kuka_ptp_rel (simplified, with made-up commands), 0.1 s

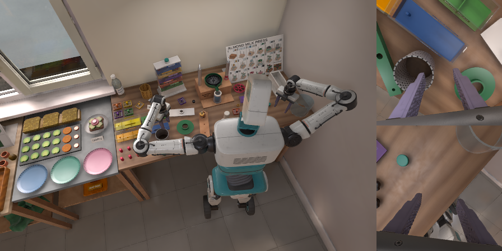R joints -25 124 20 117 -66 69 84, 384 -347 129, 0 0 -100, -75 -66 0, 70. L joints 98 93 -89 115 94 -98 -99, 337 454 122, 0 0 -100, 84 -54 0, 55. Torso joints 388. Base. Camera -512 284 1391, 54 1 -84, -7 -100 -5

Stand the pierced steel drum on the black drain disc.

R: PTP_REL {A1 0.11, A2 -0.17, A3 -0.12, A4 0.01, A5 -0.07, A6 0.04, A7 -0.09}
L: PTP_REL {A1 0.04, A2 -0.15, A3 0.06, A4 0.13, A5 0.02, A6 -0.07, A7 0.28}
SET_base({forward -1.1, left 0.0, turn_left 1.70})
